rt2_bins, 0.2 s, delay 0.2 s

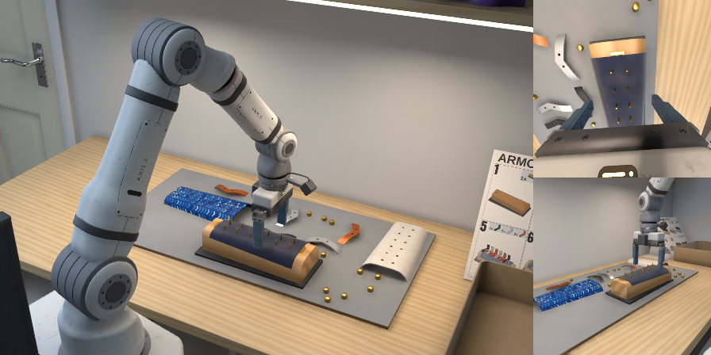R 516 -34 96, -1 4 -100, -99 -17 1, 106. Camera -480 -769 896, 70 53 -47, 61 -80 1

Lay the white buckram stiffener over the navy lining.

0 155 102 132 127 127 80 1
